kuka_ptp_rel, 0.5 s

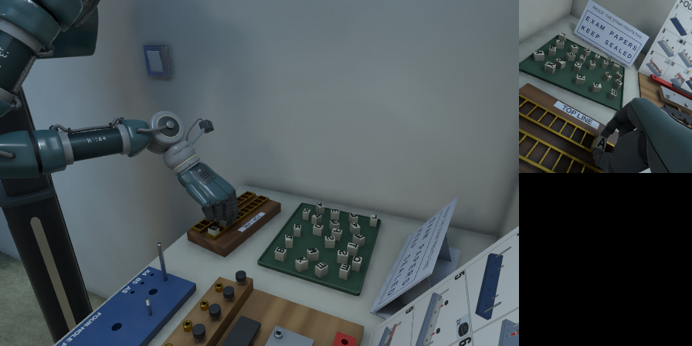R joints -44 12 4 131 -24 -71 86, 238 -294 51, 16 7 -99, 34 -94 -1, 7, tips 15 32 124, 15 62 125, 7 45 63, -11 42 56, -22 42 51. Torso joints 832. Base. Camera -39 -849 439, 51 76 -41, 82 -57 -2

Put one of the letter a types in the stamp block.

PTP_REL {A1 0.01, A2 -0.05, A3 -0.03, A4 -0.17, A5 -0.07, A6 0.15, A7 0.06}
GRIP(10.2)
SET_thumb({thumb_x -1.0, thumb_y -13.8, thumb_z 3.5})
SET_index({index_x -1.4, index_y 13.4, index_z 3.6})
SET_ring({ring_x 0.2, ring_y -1.1, ring_z 0.1})
